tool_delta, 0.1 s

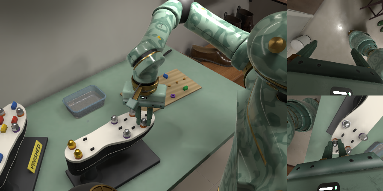R 13 599 582, 0 100 -1, -99 0 13, 18. L 42 487 -128, 0 100 0, 23 0 97, 110. Base. Camera 787, 1 66 75, 100 -2 0

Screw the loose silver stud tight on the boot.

R501499500501500557482 L500500500 B500500500
